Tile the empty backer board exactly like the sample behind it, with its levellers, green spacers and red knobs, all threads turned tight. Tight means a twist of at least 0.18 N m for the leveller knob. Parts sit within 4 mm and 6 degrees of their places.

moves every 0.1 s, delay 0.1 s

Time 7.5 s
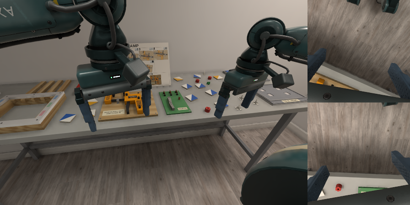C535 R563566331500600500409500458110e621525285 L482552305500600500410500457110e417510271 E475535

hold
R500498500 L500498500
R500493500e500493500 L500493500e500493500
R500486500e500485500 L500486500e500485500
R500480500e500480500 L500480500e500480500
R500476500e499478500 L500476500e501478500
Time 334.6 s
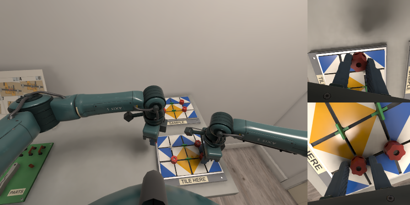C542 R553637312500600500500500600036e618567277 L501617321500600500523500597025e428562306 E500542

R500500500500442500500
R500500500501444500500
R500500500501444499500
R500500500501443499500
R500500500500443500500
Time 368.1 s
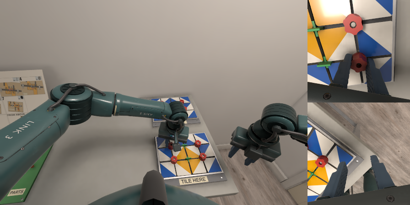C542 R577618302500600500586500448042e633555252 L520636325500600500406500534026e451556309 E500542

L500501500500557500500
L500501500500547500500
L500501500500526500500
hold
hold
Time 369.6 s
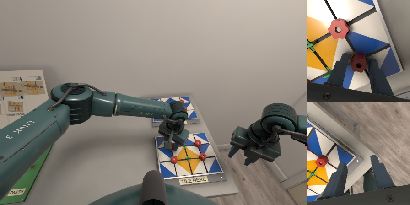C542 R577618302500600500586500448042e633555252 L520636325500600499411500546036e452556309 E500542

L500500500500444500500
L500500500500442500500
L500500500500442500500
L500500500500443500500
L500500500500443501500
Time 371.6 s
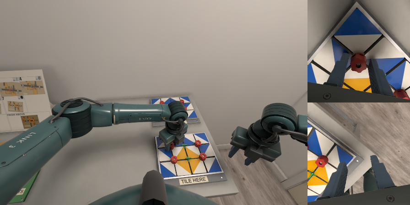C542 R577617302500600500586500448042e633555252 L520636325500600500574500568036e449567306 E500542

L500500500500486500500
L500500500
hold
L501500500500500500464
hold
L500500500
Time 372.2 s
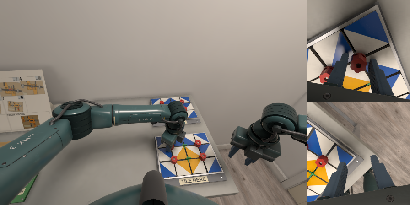C542 R577617302500600500586500448042e633555252 L520636325500600500556500583033e449568305 E500542

hold
L500500500500502500500
L500500500500520500500
L500501500500542500500
L500501501500554500500
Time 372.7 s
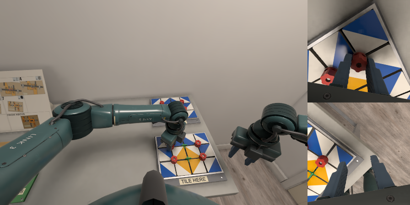C542 R577617302500600500586500448042e633555252 L520636325500600500566500575026e449568305 E500542

L500501501500556499500
L500500501500543499500
L500500500501528500500
L500501500501521500500
L500500501500519499500
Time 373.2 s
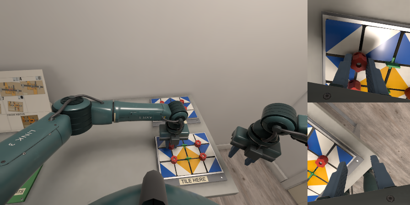C542 R577617302500600500586500448042e633555252 L520636325500600500600500496026e450564307 E500542

L500500501500519499500
L500501501500520500500
L500501500501532500500
L500500500501547500500
L501500500500555500500
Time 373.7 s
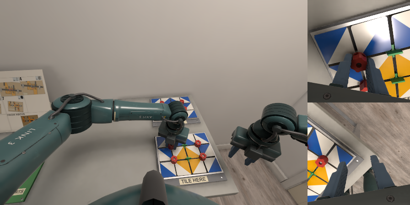C542 R577617302500600500586500448042e633555252 L520636325500600500590500456026e450563307 E500542

L501501501500556499500
L501501500500557499500
L501501500500557499500
L501501500500557499500
L501501500500555499500
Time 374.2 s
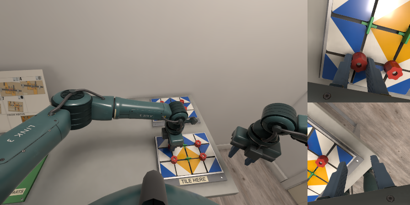C542 R577617302500600500586500448042e633555252 L520636325500600500504500400026e451560308 E500542

L501501500500544500500
L501501500500529500500
L501501500500521499500
L501501499500519499500
L501501499500519499500
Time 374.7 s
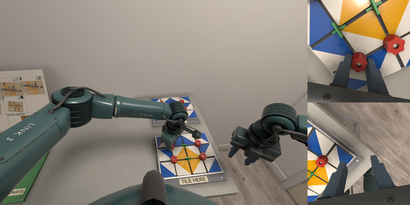C542 R577617302500600500586500448042e633555252 L520636325500600500436500423026e451558308 E500542

L501501500500520500500
L501501500500531500500
L500501500499546499500
L500501500499542499500
L500501500500529500500
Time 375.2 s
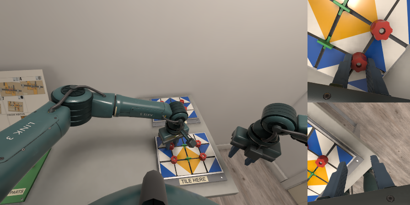C542 R577617302500600500586500448042e633555252 L520636325500600500405500470026e451557308 E500542

L500500500500491500500
hold
hold
hold
L500500500500499500500
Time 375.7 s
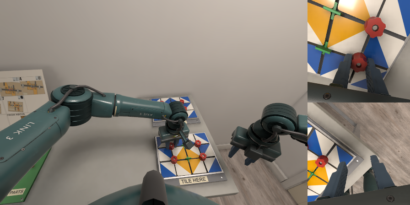C542 R577617302500600500586500448042e633555252 L520636325500600499403500475025e451557308 E500542

L500500501500501500500
L500500501501504500500
L500500500501508500500
L500500500501511500500
L500500500500511500500
L500500500500509500500
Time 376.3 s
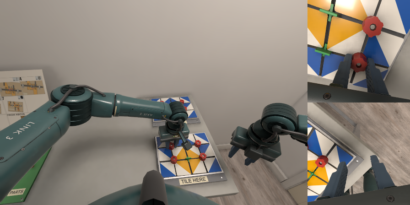C542 R577617302500600500586500448042e633555252 L520636325500600500401500484025e451557308 E500542

L500500500500507500500
hold
hold
R485500502 L500500500500501500517
R473499504
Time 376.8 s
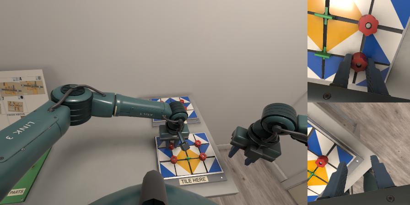C542 R577617302500600500586500448042e633555252 L520636325500600500400500492025e451557308 E500542

R481499503
R494500501 L500497500
L500480500
L498464500
L486459497
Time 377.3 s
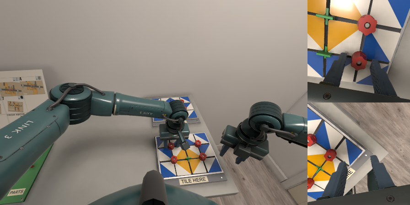C542 R569617303500600500586500448042e630560258 L520632325500600500400500493042e451555309 E500542

L472463493
L459478490
L449493487
L445500485
L446500486
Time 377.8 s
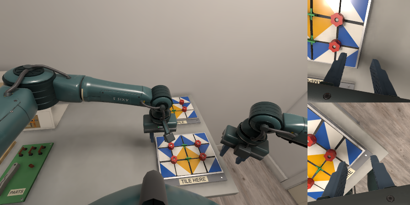C542 R569617303500600500586500448042e630560258 L503617321500600500400500493042e431545309 E500542

L446501486
L445501485
L445501485
L445501486500500501500e452492469
L446500486
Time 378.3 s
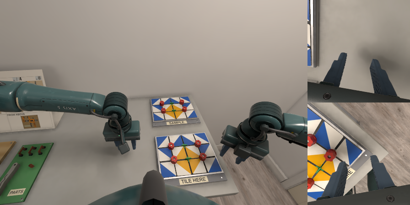C542 R569617303500600500586500448042e630560258 L473617312501600500400501493042e402543298 E500542

L445500486
L445500485
L447500486
L457500489
L469500492
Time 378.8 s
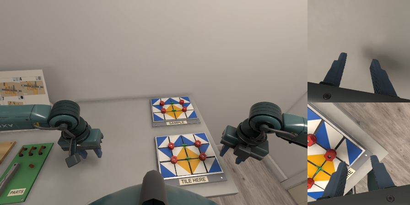C542 R569618303500600500586500448042e630560258 L443617304501600500400501493042e378541273 E500542

R500500500 L484500496
hold
hold
hold
hold
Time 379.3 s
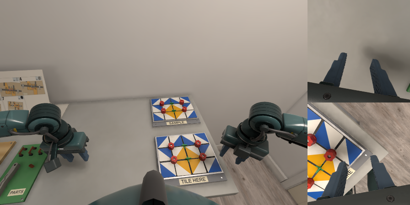C542 R569618303500600500586500448042e630560258 L435617302500600500400500493042e373541264 E500542

hold
hold
hold
hold
hold
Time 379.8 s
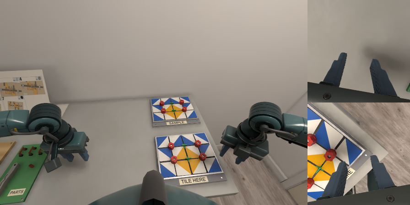C542 R569618303500600500586500448042e630560258 L435617302500600500400500493042e373541265 E500542

hold
hold
hold
hold
hold
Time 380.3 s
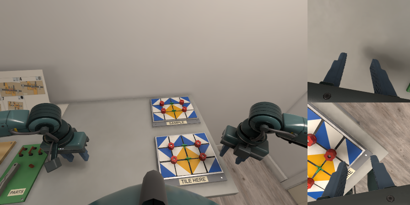C542 R569618303500600500586500448042e630560258 L435617302500600500400500493042e373541265 E500542

done
